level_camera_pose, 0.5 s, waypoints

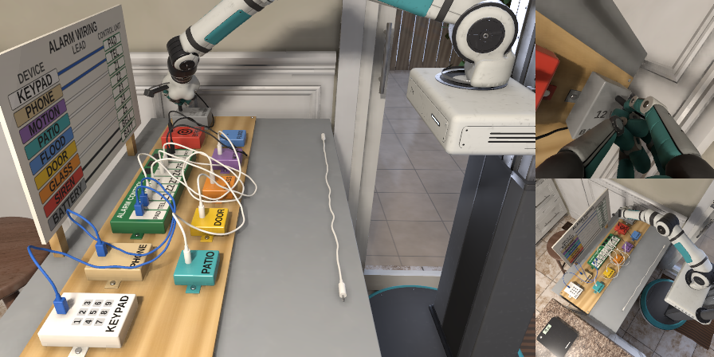R -276 443 1273, -23 74 64, 39 -53 75, 17, tips 0 32 87, 9 0 145, -6 -9 126, -2 7 144, 18 4 103. Base. Camera 1377, -1 49 87, 100 1 0
R431611568477574564539447575017t500500500i500500500m500500500r500500500l500500500 B500500500

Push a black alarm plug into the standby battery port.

R432615568478574563539447576021t500496513i485504490m493492486r507487490l502502490
